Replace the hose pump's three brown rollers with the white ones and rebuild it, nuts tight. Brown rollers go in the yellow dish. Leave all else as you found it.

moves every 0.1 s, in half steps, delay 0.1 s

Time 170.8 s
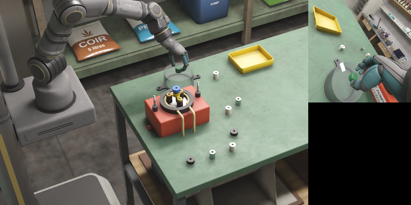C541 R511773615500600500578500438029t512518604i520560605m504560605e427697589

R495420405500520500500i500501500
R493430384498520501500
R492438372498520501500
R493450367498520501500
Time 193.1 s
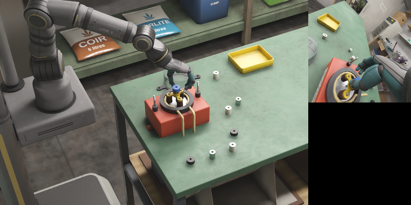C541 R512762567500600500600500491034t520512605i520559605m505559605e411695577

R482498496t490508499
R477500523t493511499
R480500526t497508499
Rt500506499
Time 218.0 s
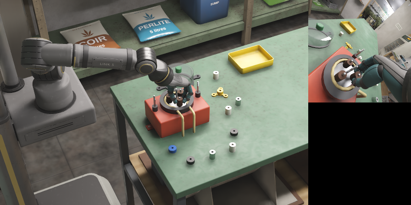C541 R511767562500600500596500528014t513526604i521552606m506552605e409712550

R507412509500502500500i499495499
R517424522500506497500
R541450547501508494500
R564476572503510490500
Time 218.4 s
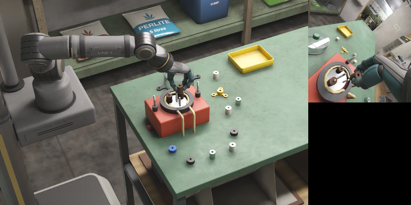C541 R513754565501600500597499526014t513525604i520551606m506551605e410709553

R582500593504510489500
R591516604505510486500
R593526610503510485500e578496546
R594534612503510485500
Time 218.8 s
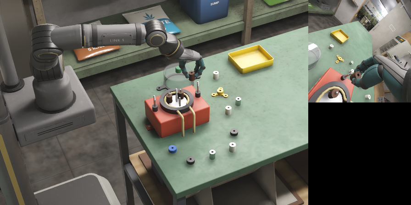C541 R525755578506600502598494521014t513525604i520551606m506551605e421706560

R595538613503508485500
R597542612502508483500
R596542610502506483500
R593544610501506484500
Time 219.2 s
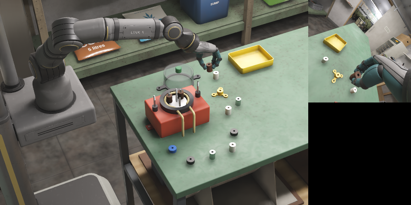C541 R542762598515599503598484516014t513525604i520551606m506551605e435708570

R593548610501508484500
R593550610501508484500t502507498m499497499e587548582
R593552610501508484500e585562583
R592552608502508486500
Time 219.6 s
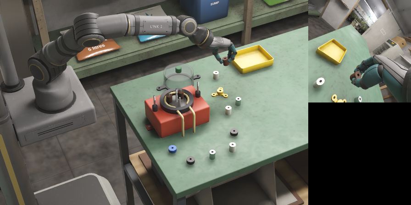C541 R556768613522598503597478512014t513525604i520551606m505551605e449715582

R589554605502508486500
R584552599502510486500
R568546581500510487500
R548538559500512490500
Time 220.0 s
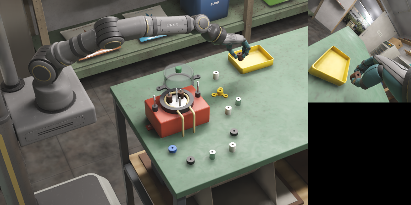C541 R571777631529596503595470506013t513525604i520551606m505551605e460729597

R529524534
hold
R506504505499502498500
hold
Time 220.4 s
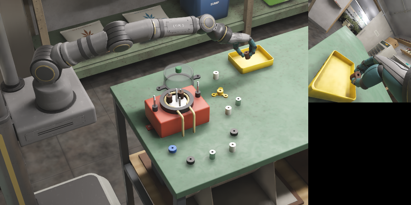C541 R575780635532595502595468503013t513525604i520551606m505551605e462735603

hold
hold
R499500498
hold
hold
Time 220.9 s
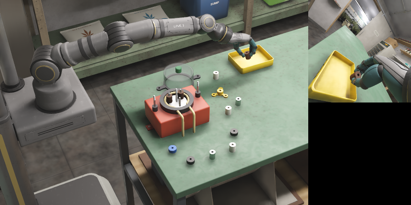C541 R575780636532595501595468503013t513525604i520551606m505551605e462736603

hold
R496510495
R494524492t500507499i499494498m500498500
R494538492
R496546495
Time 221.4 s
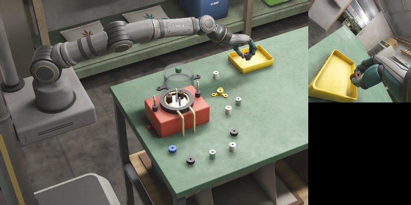C541 R574782635532595501595468503014t513525604i520551606m505551605e462735602

R499544498t501505499i499497499
R500534500
R498522501
hold
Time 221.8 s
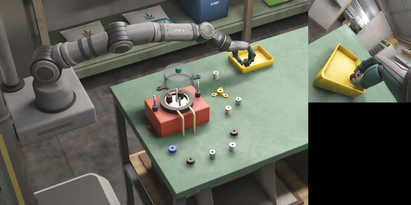C541 R574789634532595501595468503014t513525605i520551606m505551606e463737603

hold
hold
hold
Rt500503499i500498499m500499499
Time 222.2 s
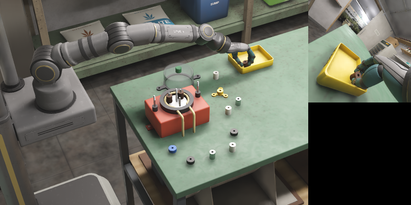C541 R574790635532595501595468503014t513525605i520551606m505551606e463737603

Rt500499500i500499500m500499500
Ri500501500m500501500
Rt500498500i500502500m500502500
Rt500498500i500503500m500503500
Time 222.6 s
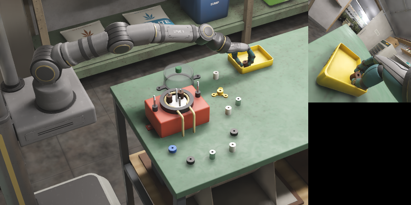C541 R574790635532595501595468503016t513524605i521552606m505552606e463737603

Rt500497500i500503500m500503500
Rt500496500i500503500m500503500
Rt500496500
hold
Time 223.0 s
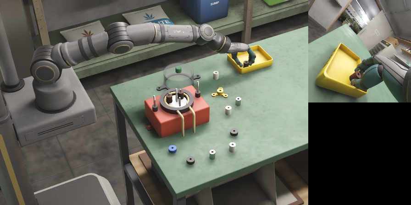C541 R574790635532595501595468503022t513521605i521556606m505556606e463737603

Rt501498500
R502488499
R502468499t501500500
R499450493500502500500t500499500i500504500m500503500
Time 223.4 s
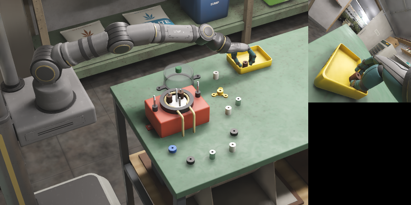C541 R574788635532595501595468503025t513519605i521556606m505556606e463736603

R495442484500506500500t499500500i499503500
R491442459500510503500
R484448424501514507500
R478456393500516510500t500501500e478452439
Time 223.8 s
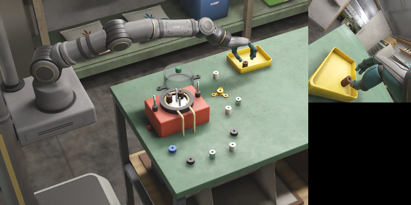C541 R573780631532595500595468500028t513519605i520559606m505559606e461731600

R472466372501514512500
R470474364500514513500
R469480359500512513500
R471486358500512513500
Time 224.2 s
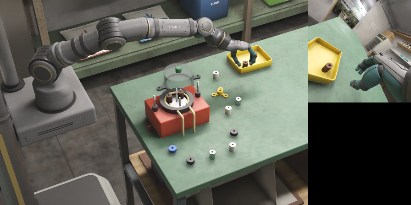C541 R569775611526597498596474492027t513519605i520559606m505559606e456724589

R470490356503512513500
R470494356503510513500
R470494356503510513500
R470498356503510513500
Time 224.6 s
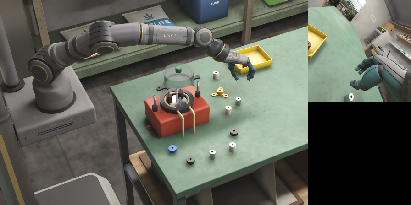C541 R564774588519598497597481486027t513519605i520559606m505559606e452721578

R470500356503510513500
R470504356503510513500e483522439
R470506356503512513500e487528444
R470510356503512513500e494536449
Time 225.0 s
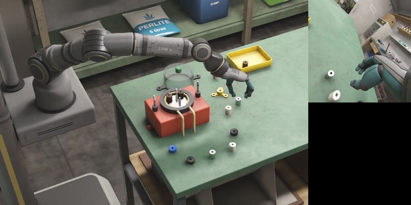C541 R559774565511599498597488480027t513519605i520559606m505559606e449724568

R470514356503512513500
R470520361503514513500
R471528368501516512500
R475536390502516509500
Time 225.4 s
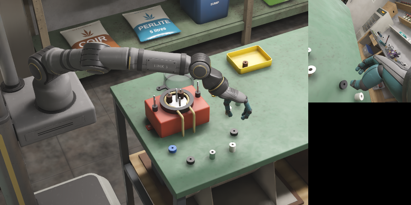C541 R554776542504600499596496473027t513519605i520559606m505559606e450731562

R483542422502514506500
R490536455501510504500
R496522478
R499510493498504501500
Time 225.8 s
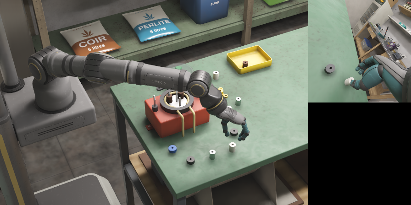C541 R551783530500600500594500466027t513519605i520559606m505559606e451736561

hold
R500500500
hold
hold
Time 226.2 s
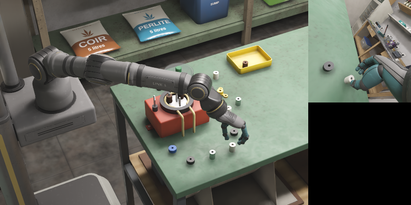C541 R551783529500600500594500465027t513519605i520559606m505559606e451737561

hold
R498516501
R497532502
R497544502
R498542501
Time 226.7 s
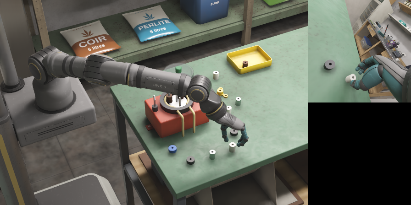C541 R551787529500600500594500465027t513519605i520559606m505559606e450737560

R498530501
hold
R500506500
Rt500503500i500496500m500496500
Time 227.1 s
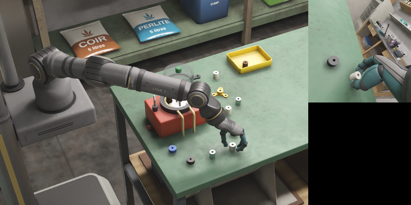C541 R550791529500600500594500465027t513520605i520559606m505559606e450737559

Rt500506500i500494500m500494500
Ri500493500m500494500
Rt500505500i500493500m500494500
Rt500505500i500493500m500494500
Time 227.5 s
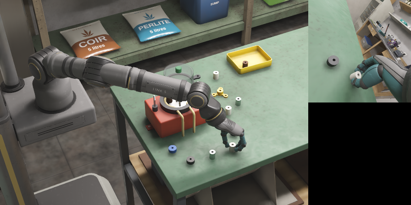C541 R550791529500600500594500465016t513524605i520553606m505553606e450738559

Rt500500499i500498499m500494499
Rt500504499i500496499m500498499
Rt501510497i499496498m500498498
Rt501510498
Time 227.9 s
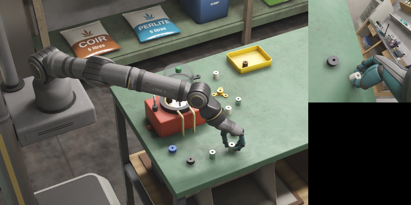C541 R550791529500600500594500465014t512524605i520550606m505551606e450738559

hold
Ri500495499m500497499
Rt501507498
hold
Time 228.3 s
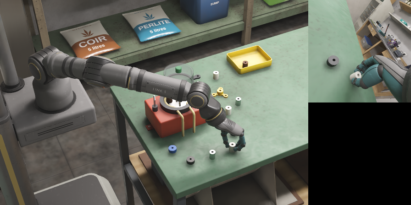C541 R550791529500600500594500465013t513525605i521551606m505551606e450738559

hold
R498486501500496500500t501508498m500496498
R495470506500490500500i498495498
R481444518500478500500
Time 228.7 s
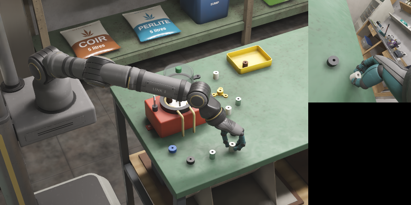C541 R550789529500600500594500466013t513525605i521550606m506551605e450737559

R463426531500468500500
R446412547500462500500e430428468
R430406560500462500500
R420406570500462500500
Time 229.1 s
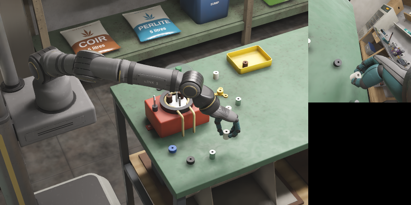C541 R543777535501600500599499484013t513525605i520550606m506551605e440726555

R414408575501464502500
R410414577501464502500
R407420580501464502500
R405428584501462502500e408448503
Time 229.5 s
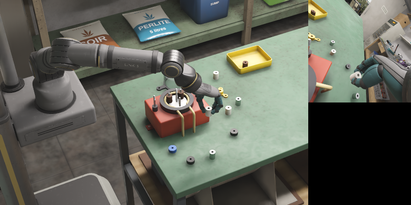C541 R529763547501600500600499504013t513525605i520550606m506551605e425714554

R404436585500458503500e410460501
R413454577500456503500
R426474565501456502500
R450502544501462502500
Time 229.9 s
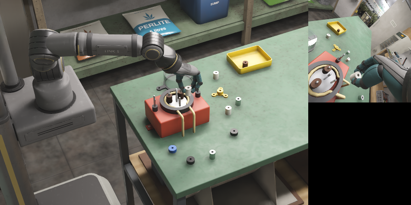C541 R515754559500600499596500526013t513525605i520550606m506551605e412709554

R471522525501472502500
R489536511
R496540505501492502500
R500530503
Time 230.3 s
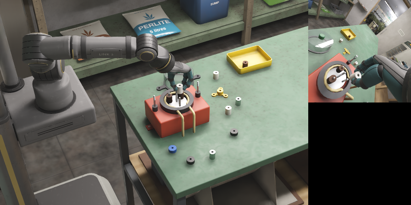C541 R511760562500600500592500538013t513525605i520550606m506551605e410711551

hold
R501506502
hold
Rt502509498m500497499
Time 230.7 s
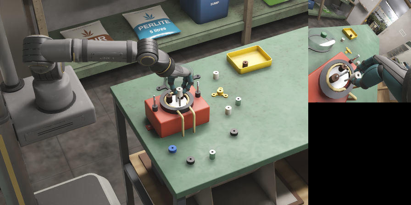C541 R511761562500600500592500539013t513525605i520550606m506551605e410711551

hold
R501502502
R501504502
R501508502
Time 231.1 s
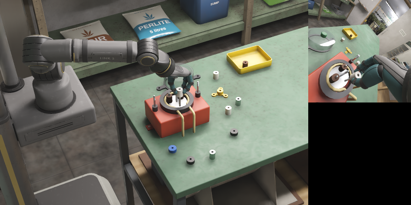C541 R511761562500600500592500539013t513525605i520551606m506551605e410711551

R501510502
R501512502
R501514502
R500514500
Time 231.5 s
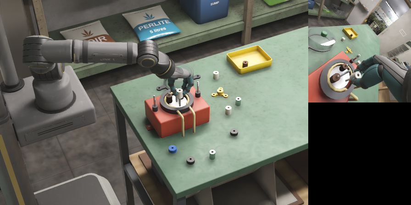C541 R511763563500600500592500539013t513525605i520551606m506551605e410712550

R500514500
R500514500
R501514502
R501514502
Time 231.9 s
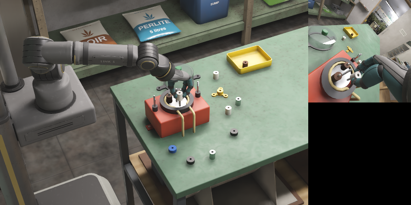C541 R511765562500600500592500539013t513525605i520551606m506551605e410712550

R501514502
R501514502
R501514502
R501514502
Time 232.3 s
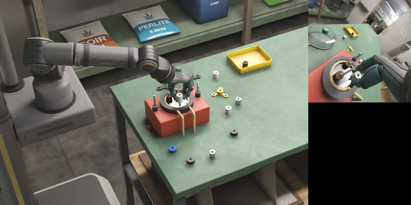C541 R511768563500600500592500539013t513525605i520551606m506551605e411712550

R501514502
R501514502
R501514502
R501514502
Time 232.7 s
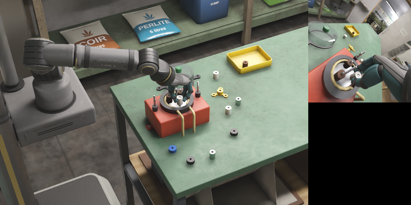C541 R511770563500600500592500539013t513525605i520551606m506551605e411713549

R501514502
R501512502
hold
hold
